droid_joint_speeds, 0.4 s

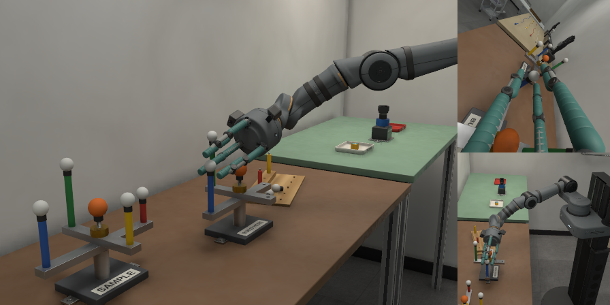R joints 81 -93 94 30 78 65 -48, 670 213 985, 33 91 -26, 11 23 97, 44. Torso joints 842. Base. Camera 327 1143 1253, 30 -92 -24, -95 -31 0

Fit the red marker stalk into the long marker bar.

[0.20, -0.14, -0.15, 0.10, -0.13, 0.04, 0.04, 0.66, 0.000, 0.000, 0.000, 0.000]
